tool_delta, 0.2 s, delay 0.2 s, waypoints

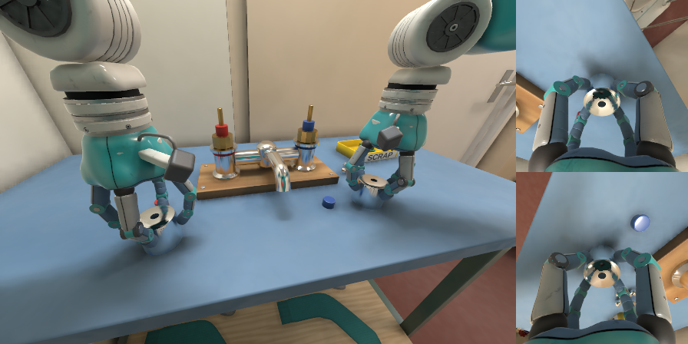R 209 173 261, 0 100 -1, -10 1 99, 49, tips 0 -31 124, 31 0 124, 0 32 123, -32 0 124. L -139 173 171, 0 100 0, 23 0 -97, 49, tips 0 30 124, 31 0 124, 0 -32 124, -32 0 124. Base. Camera 213, 0 50 87, 100 0 0

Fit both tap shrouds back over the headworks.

R500500500500500500483t500510496i487500495m500486495r515500495 L500500500500500500483t500487495i483500494m500518493r517500494 B500500500
